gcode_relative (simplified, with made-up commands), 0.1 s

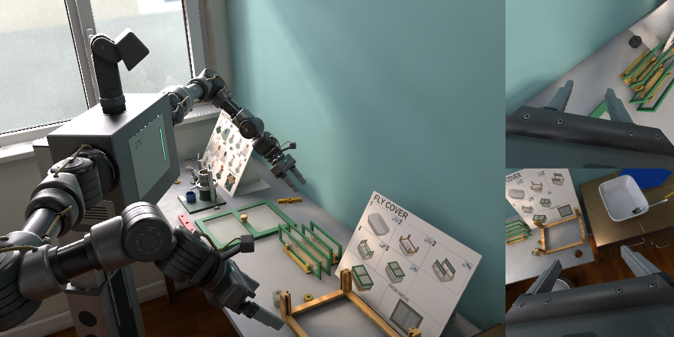R 524 -413 384, 55 38 -74, 57 -82 0, 110. L 442 560 145, 65 -17 -74, -25 -97 0, 60. Base. Camera 720 -1142 1002, -24 88 -41, 97 23 -7

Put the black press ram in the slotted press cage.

T2 G91 G1 X4.9 Y-5.3 Z-1.1 A0.1 B0.5 C-0.5 S44.0
